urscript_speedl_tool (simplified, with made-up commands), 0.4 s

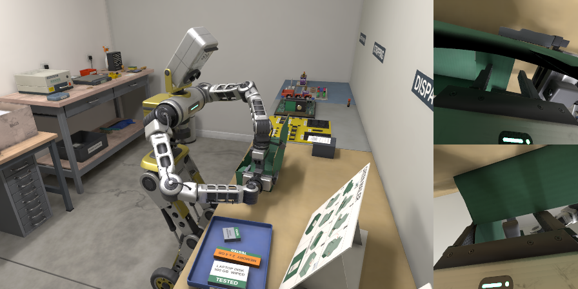R 186 632 1097, 36 6 93, -93 -3 36, 110. L 173 636 1089, 0 100 0, -38 0 -92, 56. Base. Camera 1538, -1 42 91, 100 2 0

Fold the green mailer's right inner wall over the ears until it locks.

right: speedl(in_tool([-0.025, 0.007, -0.055, 0.00, 0.00, 0.00]), a=5)
right: rq_move(1)
left: speedl(in_tool([-0.009, 0.015, 0.105, 0.00, -0.01, -0.02]), a=5)
left: rq_move(221)
set_base([0.000, 0.000, 0.000])
